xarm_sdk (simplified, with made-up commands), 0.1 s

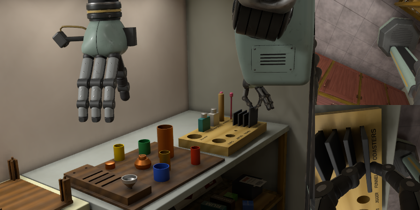R 106 -727 129, -4 12 -99, -92 39 9, 1, tips 0 -10 145, 23 78 144, 0 9 146, -23 82 144. L 334 448 433, 0 0 -100, 0 -100 0, 126, tips 0 76 145, 23 -74 147, 0 -74 147, -23 -74 147. Base. Camera 70 1122 599, 25 -94 -24, -97 -24 -5
right.set_servo_cartesian([106.1, -726.8, 128.8, 174.9, 5.3, -113.5])
right.set_gripper_position(8)
right.move_thumb(0.0, -9.9, 144.6)
right.move_index(23.0, 78.4, 144.5)
right.move_middle(0.0, 8.9, 146.2)
right.move_ring(-23.0, 81.6, 143.9)
left.set_servo_cartesian([333.6, 448.0, 432.8, 180.0, 0.1, 0.0])
left.set_gripper_position(850)
left.move_thumb(0.0, 75.7, 144.9)
left.move_index(23.0, -74.1, 146.5)
left.move_middle(0.0, -74.1, 146.5)
left.move_ring(-23.0, -74.1, 146.5)
base.move(0.0, 0.0, 0.0)

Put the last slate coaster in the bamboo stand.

right.set_servo_cartesian([105.6, -727.9, 126.8, 174.9, 5.3, -113.5])
right.set_gripper_position(0)
right.move_thumb(0.0, 4.5, 137.9)
right.move_index(23.0, 78.0, 144.6)
right.move_middle(0.0, -13.0, 134.3)
right.move_ring(-23.0, 81.2, 144.0)
left.set_servo_cartesian([333.6, 448.0, 432.8, 179.9, 0.1, 0.0])
